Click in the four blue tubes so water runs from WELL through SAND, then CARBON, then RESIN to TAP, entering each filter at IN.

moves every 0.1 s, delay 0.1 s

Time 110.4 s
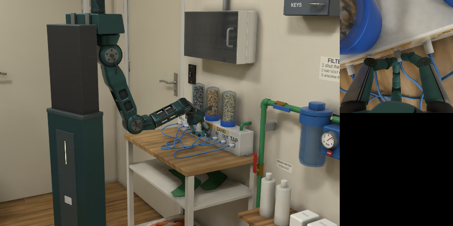C513 R543654783542587525476537410006t500494646i518510653m494504647e457625726

hold
R501499499t500525481i452472452m533481464
R501499500t500517489i460477467m525485477
Rt500499500i481489489m506497496
R500499499t500485505i499500498m489506504
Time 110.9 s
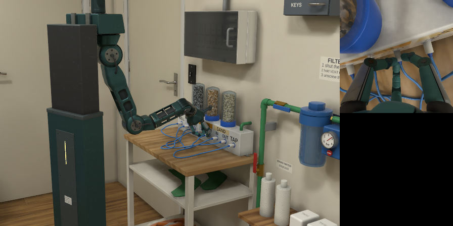C513 R543654783543587525477537410006t500494646i518510653m494503647e456625726

R497499497t500484506i502501499m486508505
R493500496m484509506
Rm487508504
Rm497502501
Rm502499499
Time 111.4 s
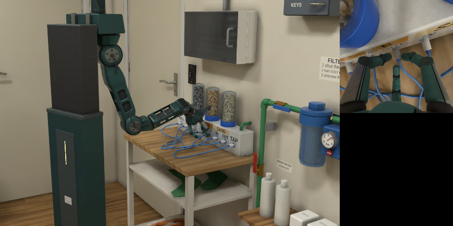C513 R542654782543587525477538410029t500478652i519511652m479512653e454626725

hold
hold
hold
R493488497t500494500i505503500m496502500
R487477493t500489500i510506500m491505500
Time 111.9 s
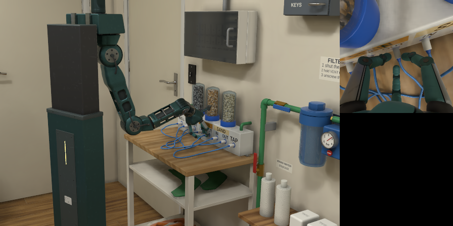C513 R542654782543587525477538410029t500478653i520511652m480512652e454626725

R479469489500499500500t500485500i513507500m487507500
R474468485
R469469482
R466474481
R464478479
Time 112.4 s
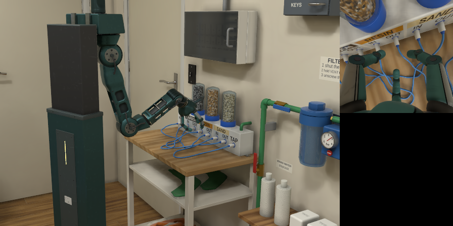C513 R531639776543586526478538410058t500462653i532519652m468519652e449628722

R464483479500501500500
R469489482
R477494487
R488498493499500501500
R496499498
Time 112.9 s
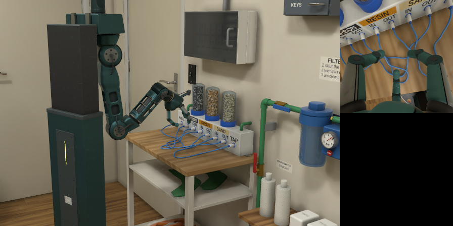C513 R514631766544586526478538410060t500462653i533519652m467519652e437630716

hold
hold
hold
hold
hold
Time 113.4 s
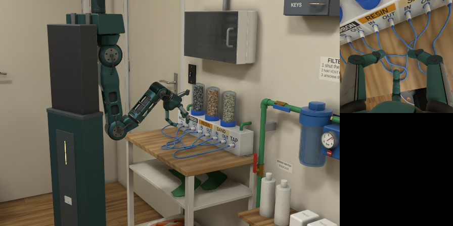C513 R513631766543587525477537410060t500462653i533519652m467519652e437630716

hold
hold
hold
hold
hold
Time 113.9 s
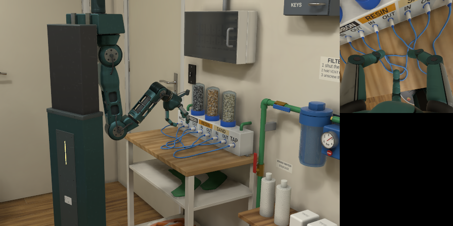C513 R513631766543587525477537410060t500462653i533519652m467519652e437630716

hold
hold
hold
hold
hold
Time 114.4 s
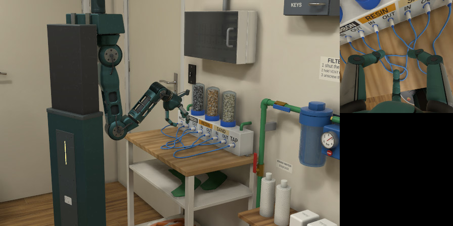C513 R513631766543587525477537410060t500462653i533519652m467519652e437630716

done
